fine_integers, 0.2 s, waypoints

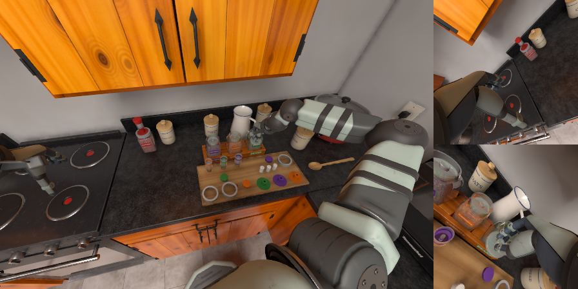R 504 -422 166, 0 0 -100, 95 -32 0, 9, tips 12 27 104, 21 47 106, 6 50 105, -9 35 48. L 472 230 351, 0 0 -100, -100 0 0, 81, tips 13 10 103, 18 -89 104, 3 -89 105, -11 -90 102. Base. Camera 125 -36 668, 62 -29 -73, -43 -90 0
50396,-42248,16647,-25537,-18267,-14,889,1240,2710,10444,2081,4672,10580,558,5045,10535,-852,3511,4839,47160,22991,35067,22215,-22213,-38,8060,1260,1029,10332,1775,-8899,10427,337,-8948,10526,-1056,-9013,10209,0,0,0

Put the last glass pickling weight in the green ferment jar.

53824,-44935,18034,-25617,-18217,-29,0,1452,4486,9833,1826,3803,10256,508,4144,10133,-849,3522,4821,47167,23003,35061,22218,-22215,-21,8060,1259,1028,10332,1776,-8899,10427,337,-8948,10526,-1057,-9013,10209,-13,3,0
